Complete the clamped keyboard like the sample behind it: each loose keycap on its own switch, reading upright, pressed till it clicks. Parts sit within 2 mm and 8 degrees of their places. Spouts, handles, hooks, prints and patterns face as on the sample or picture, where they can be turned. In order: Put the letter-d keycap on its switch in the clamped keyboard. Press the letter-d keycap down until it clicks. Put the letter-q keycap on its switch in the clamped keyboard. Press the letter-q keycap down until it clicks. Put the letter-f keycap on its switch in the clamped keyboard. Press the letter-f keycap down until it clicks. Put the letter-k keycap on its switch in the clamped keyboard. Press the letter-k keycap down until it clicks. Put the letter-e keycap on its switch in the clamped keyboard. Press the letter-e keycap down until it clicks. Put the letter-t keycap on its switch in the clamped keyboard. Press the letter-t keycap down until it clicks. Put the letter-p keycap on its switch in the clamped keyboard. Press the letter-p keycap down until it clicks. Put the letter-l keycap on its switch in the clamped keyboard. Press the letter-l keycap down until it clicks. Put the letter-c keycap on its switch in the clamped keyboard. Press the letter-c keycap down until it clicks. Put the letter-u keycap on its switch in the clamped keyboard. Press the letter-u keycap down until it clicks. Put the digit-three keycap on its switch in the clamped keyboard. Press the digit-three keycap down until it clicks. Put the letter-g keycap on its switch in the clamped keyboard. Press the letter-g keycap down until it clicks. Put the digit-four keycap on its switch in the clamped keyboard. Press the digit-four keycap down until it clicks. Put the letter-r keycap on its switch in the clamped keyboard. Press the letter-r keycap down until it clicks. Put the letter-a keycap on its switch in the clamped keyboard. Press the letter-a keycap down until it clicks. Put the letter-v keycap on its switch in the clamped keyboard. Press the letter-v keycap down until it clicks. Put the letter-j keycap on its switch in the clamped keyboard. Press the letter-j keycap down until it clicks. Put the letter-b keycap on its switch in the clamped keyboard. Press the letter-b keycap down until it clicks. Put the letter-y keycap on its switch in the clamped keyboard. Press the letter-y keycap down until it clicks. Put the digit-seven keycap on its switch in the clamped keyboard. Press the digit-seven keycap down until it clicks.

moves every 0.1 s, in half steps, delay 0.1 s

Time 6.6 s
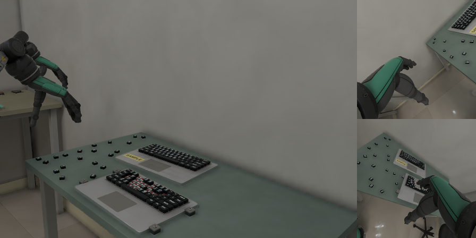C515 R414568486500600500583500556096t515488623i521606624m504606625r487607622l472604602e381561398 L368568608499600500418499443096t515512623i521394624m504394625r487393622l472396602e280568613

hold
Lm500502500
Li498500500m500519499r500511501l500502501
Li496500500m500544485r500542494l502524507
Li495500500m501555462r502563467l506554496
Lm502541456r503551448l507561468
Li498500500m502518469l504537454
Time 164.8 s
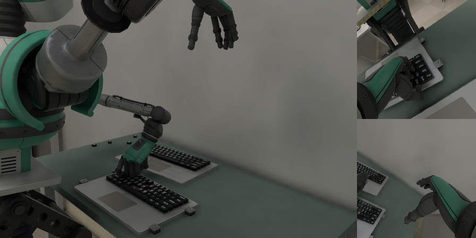C515 R520512472500600500573500569096t515488623i521606624m504606625r487607622l472604602e487485374 L465622512498598518571489569024t516479606i517424607m506457574r490460566l479461559e410558546

L489472519501488497500i500505500
L473476540497474499500t500499500
L458480563496460500500t500503500i500501499
L446488585495448498500t500500499i500502499m500500498r500500498l500500499e405492556
L439496599494440496500t500501500i500501500m500500501r499500500l500500501e390490552
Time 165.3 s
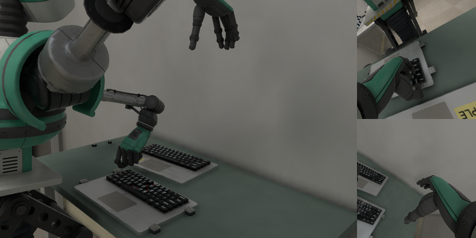C515 R520512472500600500573500569096t515488623i521606624m504606625r487607622l472604602e487485374 L459616523496599516553489584021t517478606i517429607m506457574r490460566l479461559e395556556

L437500602492436497500t500498500i500502500m500500499r500500499l500500499e383492542
L436500601492436497500m500500498r500500498l500500498e385490530
L436500601494436496500i500500501m500500501r500500501l500500501
L436500601496436495500t500499500i500501500m500500501r500500501l500500501
L434500601496436495500i500499500m500500502r500500502
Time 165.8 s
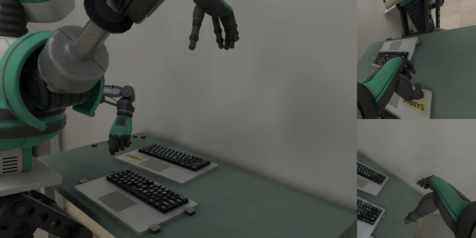C515 R520512472500600500573500569096t515488623i521606624m504606625r487607622l472604602e487485374 L441616550492600506496494600018t517477606i517431608m506457573r490460565l479461559e364553563

L434500601495438494500
L434500601496438493500i500499500
L435502599498436492500e424466491
L436506596499438494500e433470486
L439514590499444494500e446480484
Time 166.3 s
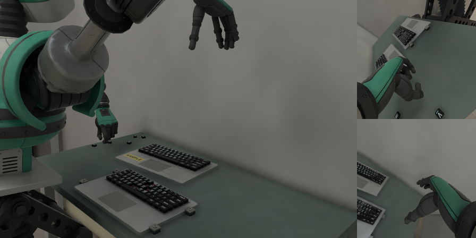C515 R520512472500600500573500569096t515488623i521606624m504606625r487607622l472604602e487485374 L424616577497600499440499580018t517476606i517430607m506457574r490460566l479461559e342546561

L452530570500456496500
L467540550503468496500
L482536527501482497500
L494526510
hold
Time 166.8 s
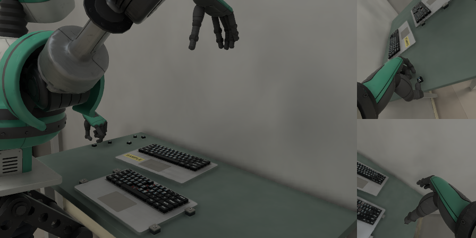C515 R520512472500600500573500569096t515488623i521606624m504606625r487607622l472604602e487486374 L414624592501600498418502557018t517476606i517430607m506457574r490460566l479461559e337547559

L502504499
L500500500
hold
Lt500498500i500503500
L501504497t501496500i501505500
L503508496t501496500
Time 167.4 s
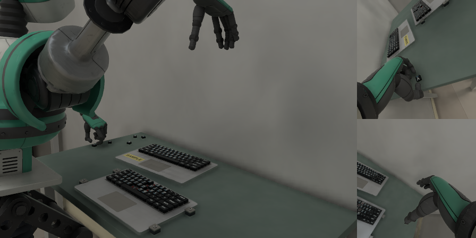C515 R520512472500600500573500569096t515488623i521606624m504606625r487607622l472604602e487485374 L414625592501600499418501558016t517475606i517432608m506457574r490460566l479461559e338547559

L503508496t501497500i501505500
L502504499t500498500i500505500
Lt500498500i500505500
Lt500497500i500505500
Lt500497500i500505500
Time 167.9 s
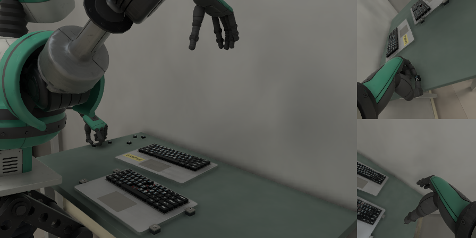C515 R520512472500600500573500569096t515488623i521606624m504606625r487607622l472604602e487485374 L415627591501600499418501558008t517470606i518439608m506457574r490460566l479461559e338548559

Lt500496500i501505500
Lt500498500i500503500
Lt500499499i500502499m500500499r500500499
L500500500m500500497r500500498l500500498
L501488497r500500497
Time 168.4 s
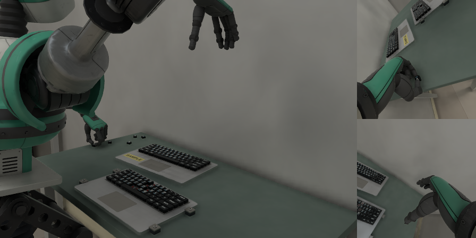C515 R520512472500600500573500569096t515488623i521606624m504606625r487607622l472604602e487486374 L415627591501600499418501558005t517469607i518442609m506457574r490460566l479461559e338548559

L505472491500504500500m500500497l500500498
L516456470500516500500
L528448444500528500500m500500498r500499498l501499499
L544462418500542500500
L554480398500552500500
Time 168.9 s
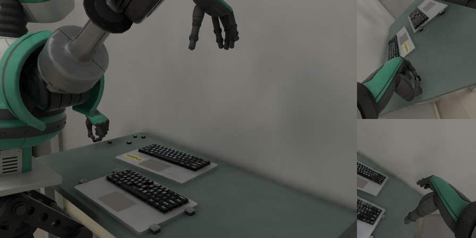C515 R520512472500600500573500569096t515488623i521606624m504606625r487607622l472604602e487485374 L419617583501600499428501569005t517469606i518442608m506456570r490459562l479460557e338546560

L562494390500556500500e549518514
L561498388498556501500
L559498389498556501500
L559500389500556500500
L559500389500556500500
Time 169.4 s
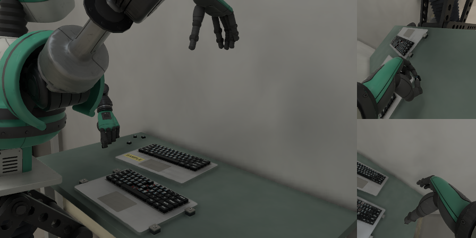C515 R520512472500600500573500569096t515488623i521606624m504606625r487607622l472604602e487485374 L435616553500600498472502596005t517469606i518442608m506457569r490459562l479460556e355553562

L561500388500556500500e598526499
L561500388500556500500e607522492
L559498389500556500500e614522482
L559498389497556499500e616520470
L559500389498556501500e622516458
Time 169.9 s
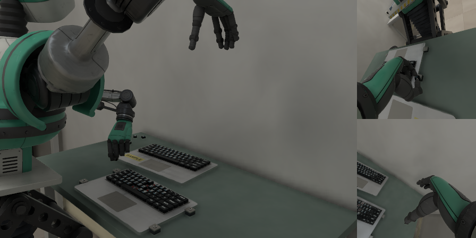C515 R520512472500600500573500569096t515488623i521606624m504606625r487607622l472604602e487485374 L451616522499600499525502597005t517469606i518442608m506457569r490459562l479460556e384559559

L557500390500554500500e622510445
L554502393500552500500e613506436
L547508410499544498500e595502435
L535516431499534498500
L522518458499522498500
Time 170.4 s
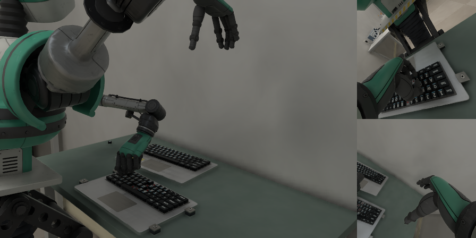C515 R521513472500600500573500569096t515488623i521606624m504606625r487607622l472604602e487485374 L465617496498600499566502575005t517469606i518442608m506457569r490459562l479460556e412561543

L512516479499512498500
L503510492
hold
L500500500
L500500500
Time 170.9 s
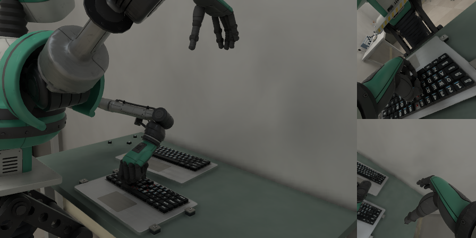C515 R520512472500600500573500569096t515488623i521606624m504606625r487607622l472604602e487485374 L468620491499600498572502570005t517469606i518442608m506457569r490459562l479460556e414562539

hold
L500504500500498500500
L500508500500496500500
L497510499
L497510499
L500508500
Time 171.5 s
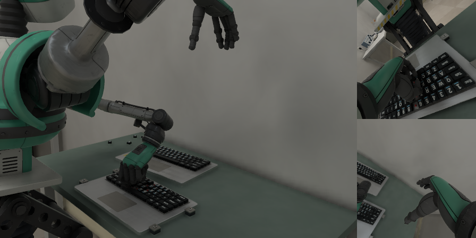C515 R520512472500600500573500569096t515488623i521606624m504606625r487607622l472604602e487485374 L468622491499600498571502571005t517469606i518442608m506457569r490459562l479460556e414563539

hold
hold
hold
hold
L500504500t500499500i500501500
Lt500501500i500499500
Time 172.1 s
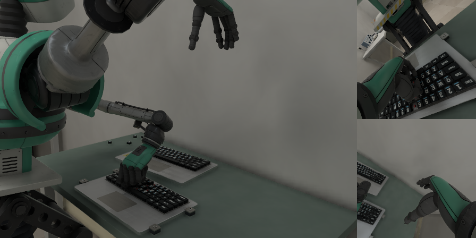C515 R520512472500600500573500569096t515488623i521606624m504606625r487607622l472604602e487485374 L468622491499600498571502571005t517469606i518442608m506457569r490459562l479460556e414563539

Lt500502500
L500498500t500503500i500497500
L502490504t500504500
L512488510506500499500t500506500i499492500m500500501r500500501
L520490519512500501500t499510501i498488500m500500503r500500502l500500502
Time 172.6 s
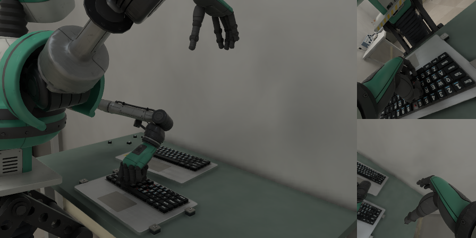C515 R520512472500600500573500569096t515488623i521606624m504606625r487607622l472604602e487485374 L469621492499600500571501571011t517473606i518438608m506457569r490459562l479460556e415562539

L524494522513500500500t498512502i498485500m500500504r500501503l500501502
L524496522513500500500t498508501r500500502l500501502
L516498514509500500500m500500502r500500502
L505500506504500498500t500500499l500500501
L500500500
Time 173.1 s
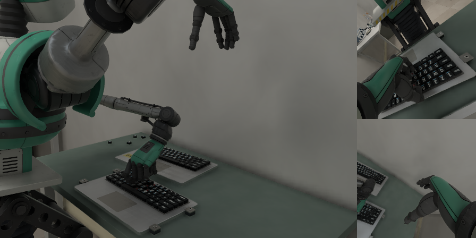C515 R521512472500600500573500569096t515488623i521606624m504606625r487607622l472604602e487485374 L473620497499600509571495571029t515484607i516423608m506457574r491459565l479461559e418559537

Ll500500501
L500500500503500501500
L501504502511500499500
L504512505520498499500
L504526505515498499500
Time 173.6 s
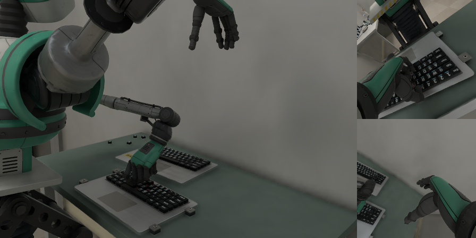C515 R520512472500600500573500569096t515488623i521606624m504606625r487607622l472604602e487485374 L474622497499599516570489570029t516483607i516423607m506457574r491459566l479461560e420558536

L503536505
L503536505
Li498498505
Li498497507
Li497497508
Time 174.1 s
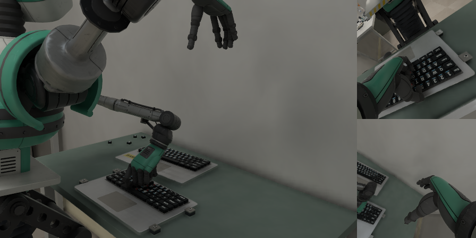C515 R520512472500600500573500569096t515488623i521606624m504606625r487607622l472604602e487485374 L474623497498599517571489570028t516483607i518424602m506457574r491459566l479461560e420559534

L503526510t500498500i498499507
L501504506t501495500i499502506e496492511
L498482505t501495500i499502505
L496474511505494496500t501496500i500503503
L491472522503486496500i500505500
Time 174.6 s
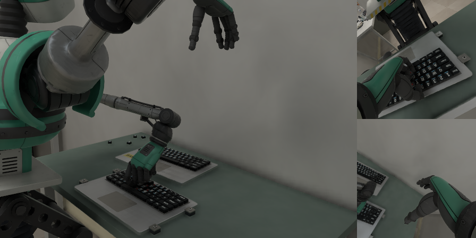C515 R521513472500600500573500569096t515488623i521606624m504606625r487607622l472604602e487486374 L473620498499598518569487571022t517478607i516426608m506457574r491459566l479461560e419557537

L479476548499466498500
L468480576496446500500t500499500i500503500
L458488601495432498500t500501500i500501500
L454496614495424498500t500500499i501502499m500500499r500500499l500500499e383500575
L449500619494420496500t500499500i500500499m500500501r500501501l501500500e373496564
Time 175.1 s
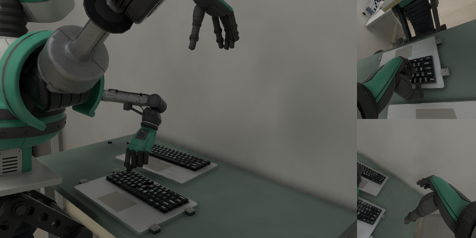C515 R520512472500600500573500569096t515488623i521606624m504606625r487607622l472604602e487486374 L464616519492599513525489596019t517477606i517431608m506457574r491459565l479461560e398557554

L449500619494418496500i500502499m499500500r500501500e371494550
L449500619494418496500i500499500m500500501r500500501e375492535
L449500619496420495500i500499501e377488522
L447500619497420495500e384482513
L446500618499420494500e390478503
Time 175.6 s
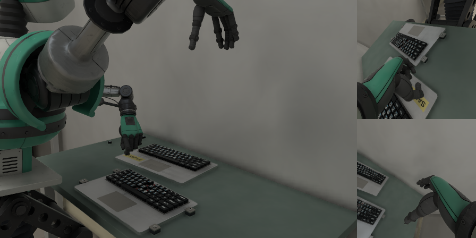C515 R520512472500600500573500569096t515488623i521606624m504606625r487607622l472604602e487486374 L451616551491600501451494587018t517476607i517431608m506457574r491460566l479461560e365554563

L448500617501420493500e400474496
L448500617501418493500e412472492
L448500617501418493500
L448500617503420492500
L450506611504422494500
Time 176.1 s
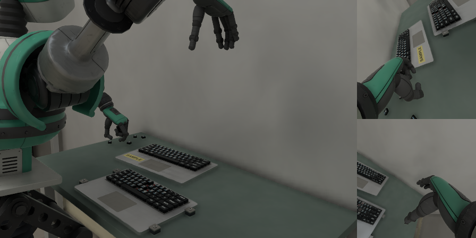C515 R520512472500600500573500569096t515488623i521606624m504606625r487607622l472604602e487485374 L437616583498600497404499529018t517476607i517430608m506457574r491460566l479461560e342547561

L453514603505426496500
L463528583505442497500
L475540557504460498500
L486540531502478499500
L495530512502490499500
